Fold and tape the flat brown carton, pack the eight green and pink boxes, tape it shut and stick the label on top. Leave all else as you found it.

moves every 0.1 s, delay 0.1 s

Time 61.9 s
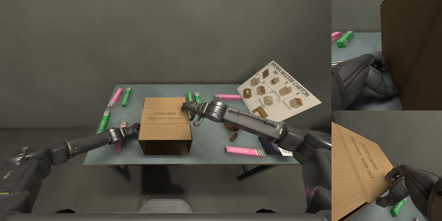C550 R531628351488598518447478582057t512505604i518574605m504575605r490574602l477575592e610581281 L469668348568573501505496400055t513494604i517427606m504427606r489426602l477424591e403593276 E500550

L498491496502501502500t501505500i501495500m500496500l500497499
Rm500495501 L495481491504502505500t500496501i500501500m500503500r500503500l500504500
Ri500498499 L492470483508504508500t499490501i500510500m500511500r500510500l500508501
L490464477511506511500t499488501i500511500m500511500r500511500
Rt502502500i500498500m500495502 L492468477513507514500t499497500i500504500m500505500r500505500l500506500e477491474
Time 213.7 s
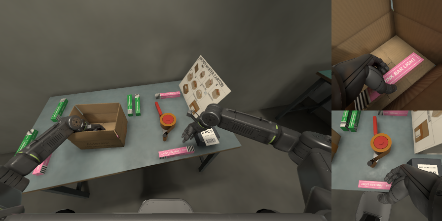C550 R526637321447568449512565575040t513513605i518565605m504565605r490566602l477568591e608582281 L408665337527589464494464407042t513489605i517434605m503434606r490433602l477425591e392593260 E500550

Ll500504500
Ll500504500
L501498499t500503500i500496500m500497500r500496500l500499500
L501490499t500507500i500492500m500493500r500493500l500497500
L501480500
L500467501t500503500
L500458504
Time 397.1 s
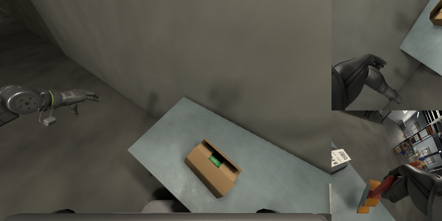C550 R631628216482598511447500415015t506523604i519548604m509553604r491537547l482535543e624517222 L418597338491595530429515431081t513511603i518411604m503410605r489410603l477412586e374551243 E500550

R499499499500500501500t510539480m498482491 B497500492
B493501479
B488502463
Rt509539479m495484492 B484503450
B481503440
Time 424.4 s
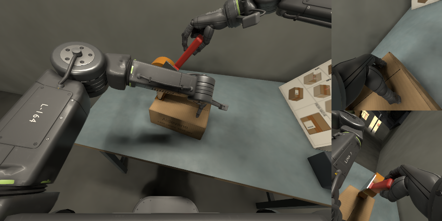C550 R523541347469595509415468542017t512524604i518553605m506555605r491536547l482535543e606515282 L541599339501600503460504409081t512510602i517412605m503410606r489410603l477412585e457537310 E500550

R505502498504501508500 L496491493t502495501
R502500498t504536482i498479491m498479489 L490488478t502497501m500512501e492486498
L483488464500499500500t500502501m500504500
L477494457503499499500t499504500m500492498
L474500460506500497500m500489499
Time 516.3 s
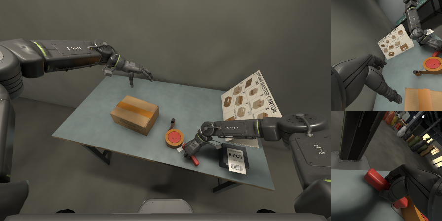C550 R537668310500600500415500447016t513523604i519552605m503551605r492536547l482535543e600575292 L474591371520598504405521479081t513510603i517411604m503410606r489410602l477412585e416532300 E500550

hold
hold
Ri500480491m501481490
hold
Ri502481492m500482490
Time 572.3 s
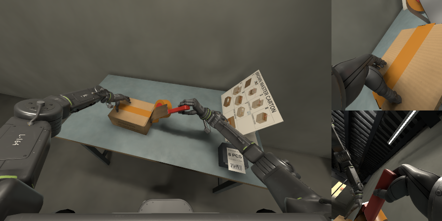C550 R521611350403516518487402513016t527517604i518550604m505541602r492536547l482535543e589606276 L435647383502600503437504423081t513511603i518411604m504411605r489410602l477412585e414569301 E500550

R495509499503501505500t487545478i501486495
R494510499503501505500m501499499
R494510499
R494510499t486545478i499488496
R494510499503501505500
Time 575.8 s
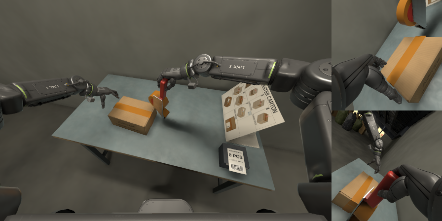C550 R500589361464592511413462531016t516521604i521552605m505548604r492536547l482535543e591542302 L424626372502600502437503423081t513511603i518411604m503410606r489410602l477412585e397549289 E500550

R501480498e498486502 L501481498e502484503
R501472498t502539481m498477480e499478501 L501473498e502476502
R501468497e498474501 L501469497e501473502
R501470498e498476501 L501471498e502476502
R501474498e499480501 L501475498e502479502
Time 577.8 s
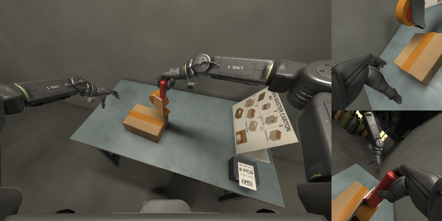C550 R500590361464593511412463531017t516521605i521552605m505547603r492536547l482535543e590543302 L423626373501600502437502423081t513511603i518411604m503410606r489410602l477412585e397550289 E500550

B535551542
B537554544
B538556545
B538556546
B537555545
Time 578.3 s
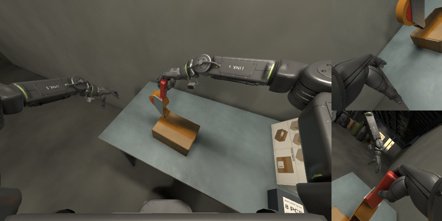C550 R500590361464593511412463531017t516521605i521552605m505547603r492536547l482535543e591543302 L424626372502600502437502423081t513511603i518411604m503410606r489410602l477412585e397549289 E500550

B536553543
B535550540
B532545537
B528540533
B523534528
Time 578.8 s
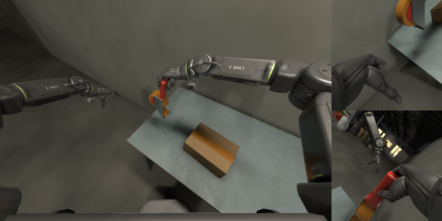C550 R500590360465593511412463531016t515521605i521552605m505547603r492536547l482535543e592543301 L424627372502600502437503423081t513511603i518411604m503410606r489410602l477412585e398549288 E500550

Rt498539481 B519527522
B514519516
B508511509
hold
Rt502538482i498490497
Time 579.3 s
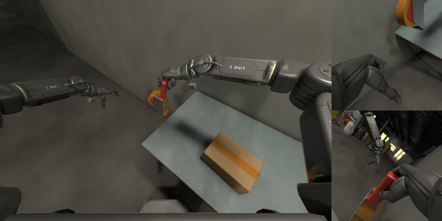C550 R501589360465593511412463531017t513521604i521551605m505548603r492536547l482535543e593543301 L425627372502600502437503423081t513511603i518411604m503410606r489410602l477412585e398549288 E500550

hold
hold
hold
hold
Rt505538482
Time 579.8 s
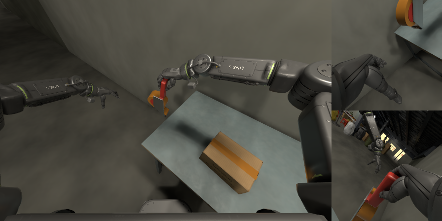C550 R500589361464593511412463531017t511521604i521551605m505549604r492536547l482535543e591543302 L424626372501600502437502423081t513511603i518411604m503410606r489410602l477412585e397550289 E500550

hold
hold
hold
hold
hold
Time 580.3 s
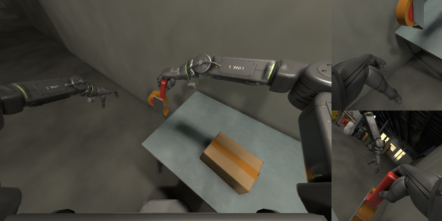C550 R500589361464593511412463531017t512521604i521551605m505549604r492536547l482535543e591543302 L424626372502600502437503423081t513511603i518411604m503410606r489410602l477412585e397549289 E500550

R509499497501500501500
R519501494
R532502492502501502500
R542504489503501502500
R553504488503502502500
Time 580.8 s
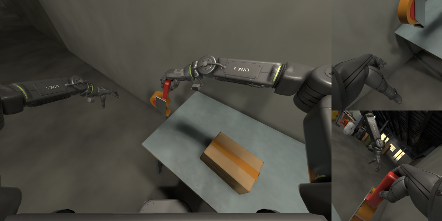C550 R505590359464592512413462531017t512521604i521551605m505549604r492536547l482535543e596544299 L424626372502600502436503423081t513511603i518411604m503410606r489410602l477412585e398549289 E500550

R560505486503503502500
R563504485503504502500t505538482
R564504484503505502500
R564503484502506501500
R565503483502507501500
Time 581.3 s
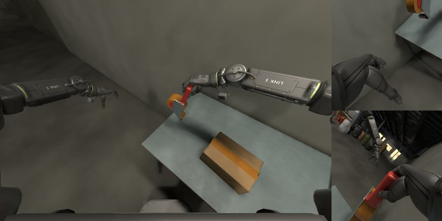C550 R530593355462591518416458533017t514521605i521551605m505549604r492536547l482535543e614549284 L424626372502600502436503423081t513511603i518411604m503410606r489410602l477412585e397549289 E500550

R564502483502508500500
R564502482502508500500
R564501481502510500500
R563501480502511500500
R563501479502512499500
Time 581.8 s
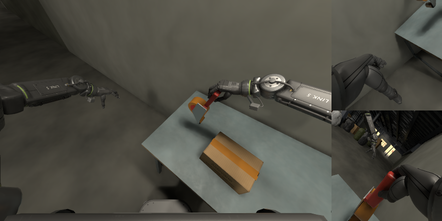C550 R558595348464590525420457542017t515521605i521552606m505548603r492536547l482535543e627552264 L424626372502600502437503423081t513511603i518411604m503410606r489410602l477412585e397550289 E500550

R562501477502513499500
R561500476502514499500
R560500475502516499500
R559500474501517498500
R559500473501518498500
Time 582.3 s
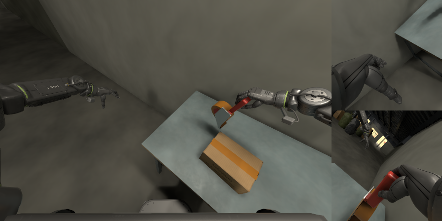C550 R586596339471590534430456557017t515521605i521552606m505548603r492536547l482535543e632552242 L424626373502600502437502423081t513511603i518411604m503410606r489410602l477412585e397550289 E500550

R558501471500520498500
R557501469500521498500e496498454 Le501501501
R555501467500523497500e494497454
R554501465500524497500e491494456
R552502463500526497500e489488458
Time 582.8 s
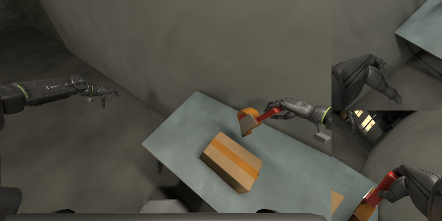C550 R612597327485591540449459576017t515521605i521552606m505548603r492536547l482535543e631550221 L424626373502600502437503423081t513511603i518411604m503410606r489410602l477412585e397549289 E500550

R550503461499527497500e488483463
R548503458498529497500
R546503456498531497500
R543504455498532497500
R539505455498532497500
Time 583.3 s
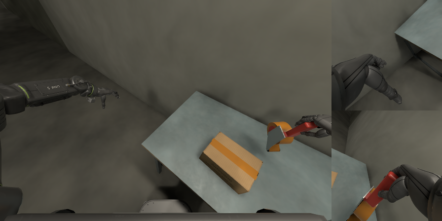C550 R636600310506592539484462591017t515521605i521552606m505548603r492536547l482535543e626541204 L424627373502600502436502423081t513511603i518411604m503410606r489410602l477412585e397550290 E500550

R535505455497532498500
R532506455497533498500
R528507454496533499500t501538482i498489496
R525508453496533499500
R522508453496533499500e492471526
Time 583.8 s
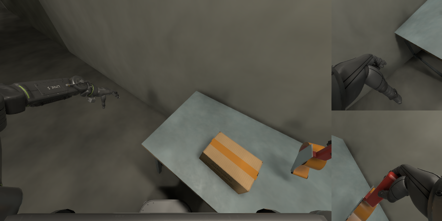C550 R652603291524593527529466589017t515521605i521552606m505548603r492536547l482535543e620518207 L424627373501600502437502423081t513511603i518411604m503410606r489410602l477412585e397550290 E500550

R519509452496533500500
R516510452496534500500
R514510452496534500500
R512510452496534501500
R510511451496533501500e502496519
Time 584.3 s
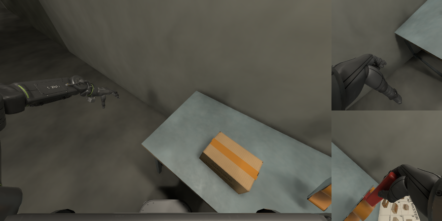C550 R661607272532594510566471569017t515521605i521552605m505548603r492536547l482535543e617508216 L424626373501600502437502423081t513511603i518411604m503410606r489410602l477412585e397550290 E500550

R507512451496533502500
R504512451497534502500
R502512451497534503500
R500513451497534503500
R499514450498533503500
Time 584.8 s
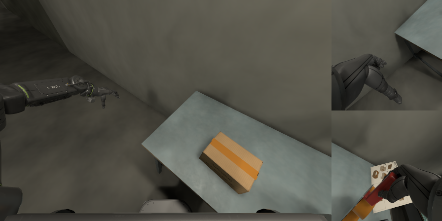C550 R665613249528595489594476524016t515521605i521551605m505548603r492536547l482535543e618507222 L424626373502600502437502423081t513511603i518411604m503410606r489410602l477412585e397550290 E500550

R498514451498533503500
R496513454498531503500
R495512458499528503500
R495510465499523503500
R495508472499519503500
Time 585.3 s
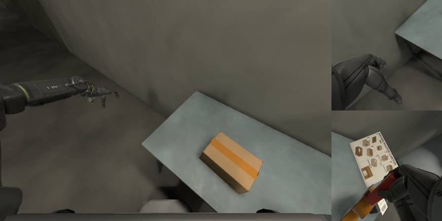C550 R665619228515596476596480479016t515521605i521551605m505548603r492536547l482535543e620511223 L424626373502600502437502423081t513511603i518411604m503410606r489410602l477412585e397550290 E500550

R496505482499512502500
hold
hold
hold
hold
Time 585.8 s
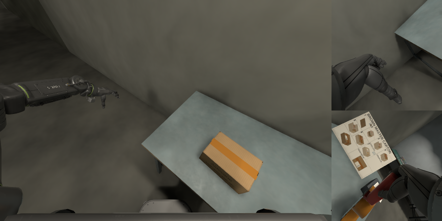C550 R664621221508596474591482463016t515521605i521551605m505548603r492536547l482535543e622512224 L424626373501600502437502423081t513511603i518411604m503410606r489410602l477412585e397550290 E500550

hold
R499498499499500499500
R499499498
hold
hold
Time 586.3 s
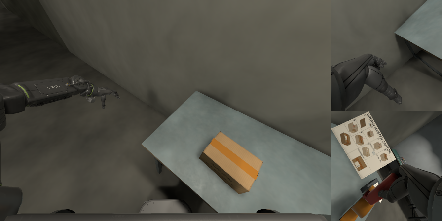C550 R664621221509596474591481463016t515521605i521551605m505548603r492536547l482535543e622513224 L424626373501600502437502423081t513511603i518411604m503410606r489410602l477412585e397550290 E500550

hold
hold
R499500499
R499502499
R499504499
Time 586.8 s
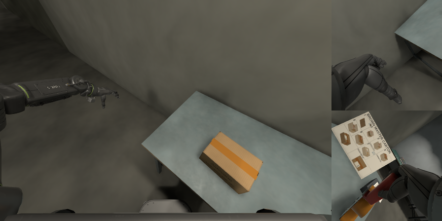C550 R664622221509596474591481463016t515521605i521551605m505548603r492536547l482535543e622513224 L424626373502600502437502423081t513511603i518411604m503410606r489410602l477412585e397550290 E500550

R499504499
R499505499
R499505499
R498505499
R498504499
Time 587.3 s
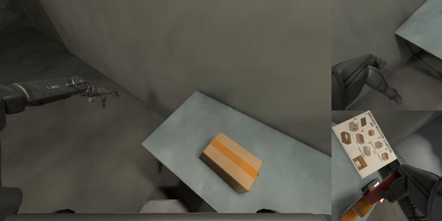C550 R664625221509596474591481463016t515521605i521551605m505548603r492536547l482535543e623515224 L424626373502600502437502423081t513511603i518411604m503410606r489410602l477412585e397550290 E500550

R499504499
R499504499
R499505499
R499505498
hold
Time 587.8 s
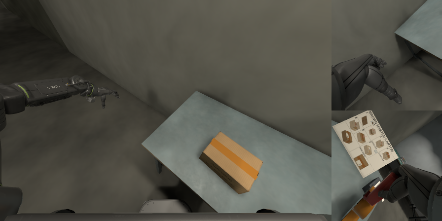C550 R664627221509596474591481463016t514521604i521551605m505548603r492536547l482535543e625518225 L424626373502600502437502423081t513511603i518411604m503410606r489410602l477412585e397550290 E500550

hold
hold
R500499504
R503499509500499500500
R508501518501498500500
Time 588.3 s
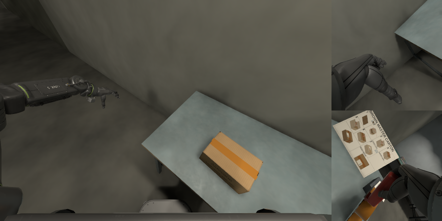C550 R664628221509596473591482463016t514521604i521551605m505548603r492536547l482535543e625519225 L424626373502600502437502423081t513511603i518411604m503410606r489410602l477412585e397550290 E500550

R512504526502497500500
R515508532502496500500
R516512535502496500500
R516515535503496501500
R516518535504496501500
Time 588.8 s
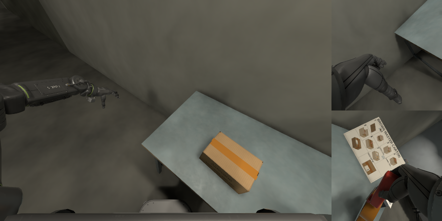C550 R670632234509597476593483467016t513521604i521551605m505548603r492536547l482535543e627523227 L424626373502600502437502423081t513511603i518411604m503410606r489410602l477412585e397550290 E500550

R516521534504496501500
R515523532504496500500
R514526531504497500500
R513528529504497501500
R513530528504497501500
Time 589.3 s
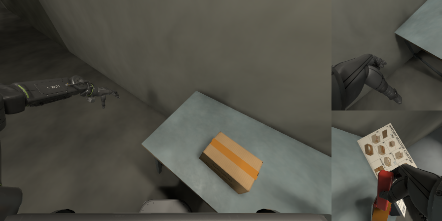C550 R676641247508598481595487471016t511521604i521551605m505549602r492536547l482535543e631535231 L424626373502600502437502423081t513511603i518411604m503410606r489410602l477412585e397550290 E500550

R512532526504497501500t507538482
R511533524504497501500
R510535522505498501500
R509536520505498501500
R508538518505499502500
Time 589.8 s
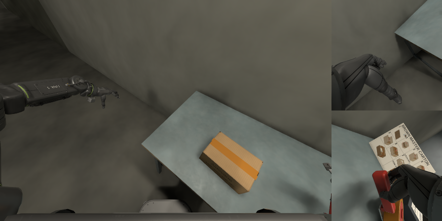C550 R682657260504599487596492474017t511521604i521551605m505549602r492536547l482535543e632552236 L424626373501600502437502423081t513511603i518411604m503410606r489410602l477412585e397550290 E500550

R507538515505499502500
R506538513504499501500
R505535510504499501500t508538482m499477483
R504531507504499501500
R503526505
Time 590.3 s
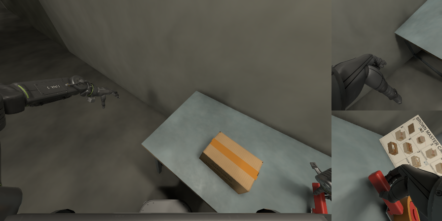C550 R685674267500600492597498476017t511521604i521552606m505549602r492536547l482535543e629570242 L424626373501600502437502423081t513511603i518411604m503410606r489410602l477412585e397550290 E500550

R502522503503500500500
R501517502
R500512500503500500500t505530489i498491497m500482489
R499507500t501511497i499497499m500494497
Rt499500500i500501500m500501501
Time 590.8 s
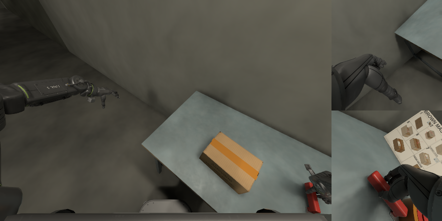C550 R687682268499600496597500476017t513520605i520551605m504548601r492536547l482535543e625581246 L424626373502600502437502423081t513511603i518411604m503410606r489410602l477412585e397550290 E500550

Rt499499500i500502500m500502501
Rt499499500i500502500m500502501
R500500499t499499499i500502500m500502500
Rt500496499i500507500m500507501r500499501l500500501
Rt500492499i500511500m501514502l500500502
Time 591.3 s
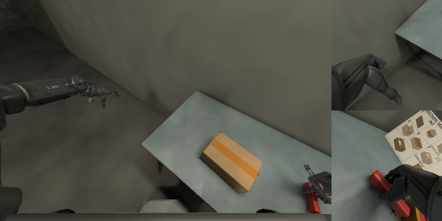C550 R686683269499600497597500476023t512517604i520555606m504551602r492536547l482535543e625582246 L424626373502600502437502423081t513511603i518411604m503410606r489410602l477412585e397550290 E500550

Rt500489500i500515500m501518503r500500504l500499503
Rt500493501r500499504l501498505
Rr500499506l500499503
Rl500500502
Rt500501500r500500503l500500501
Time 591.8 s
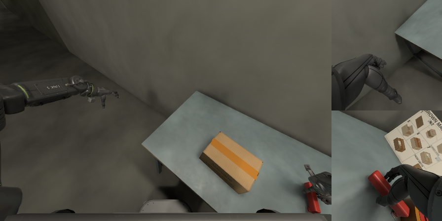C550 R686683269499600497597500476051t512507605i521571606m505570605r492534553l482533548e625582246 L424626373502600502437502423081t513511603i518411604m503410606r489410602l477412585e397550290 E500550

Rl501499502
Ri499500500r500500501
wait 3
R499498499
R499491499
R499482499
R499474500
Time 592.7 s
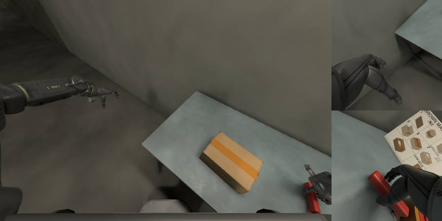C550 R686682269499600497597500476050t512508605i520571606m505570605r492534555l482532550e625581245 L424626373502600502437502423081t513511603i518411604m503410606r489410602l477412585e397550290 E500550

R500469500
R499467499
R499466499
R499460499
R499453500
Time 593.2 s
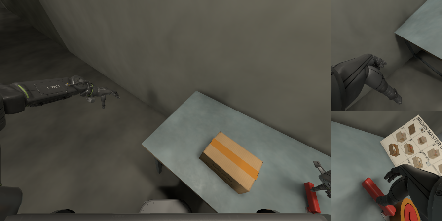C550 R686670269499600497597500476050t512508605i520571606m505570605r492534555l482532550e630568241 L424626373502600502437502423081t513511603i518411604m503410606r489410602l477412585e397550290 E500550

R499446499
R499445499
R499453499
R499464499
R499479500
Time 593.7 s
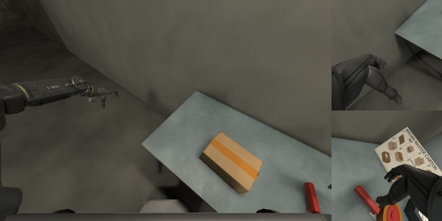C550 R686648269500600497597500476050t512508605i520571606m505570605r492534555l482532550e633548236 L424626373502600502437502423081t513511603i518411604m503410606r489410602l477412585e397550290 E500550

hold
R500497499
hold
hold
hold
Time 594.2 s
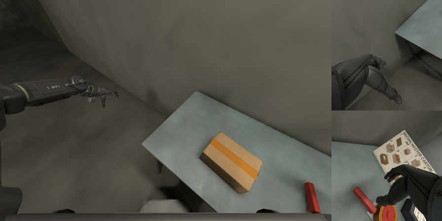C550 R686643269499600497597500476050t512508605i520571606m505570605r492534555l482532550e632544235 L424626373502600502437502423081t513511603i518411604m503410606r489410602l477412585e397550290 E500550

hold
R491499499
R482499499
R469499499
R458499499
R452499499
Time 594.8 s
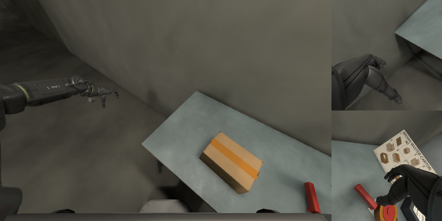C550 R683643269499600497597500476050t512508605i520571606m505570605r492534555l482532550e632542234 L424626373501600502437502423081t513511603i518411604m503410606r489410602l477412585e397550290 E500550

R452499499
R460500499
R471500499
R483500499
hold
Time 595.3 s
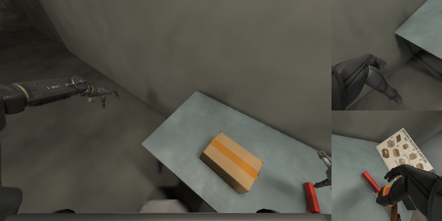C550 R663643269500600497597499476050t512508605i520571606m505570605r492534555l482532550e632538233 L424626373502600502437502423081t513511603i518411604m503410606r489410602l477412585e397550290 E500550

hold
hold
hold
B495497494
B487493482
B478489470
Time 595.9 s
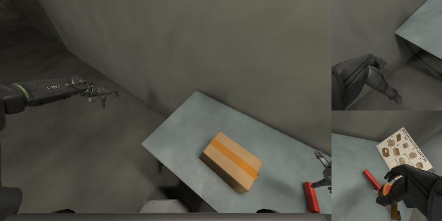C550 R662643269499600497597500476050t512508605i520571606m505570605r492534555l482532550e632538232 L424627373502600502437502423081t513511603i518411604m503410606r489410602l477412585e398550289 E500550

B470485459
B461481448
B455478439
R501500498500500500500 B450475433
B446474429
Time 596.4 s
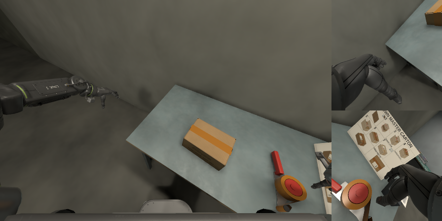C550 R662643268499600497597500476050t512508605i520571606m505570605r492534555l482532550e632537232 L424626372502600502436503423081t513511603i518411604m503410606r489410602l477412585e397549289 E500550

B443474425
B443474424
B445474426
B447475430
B451477435
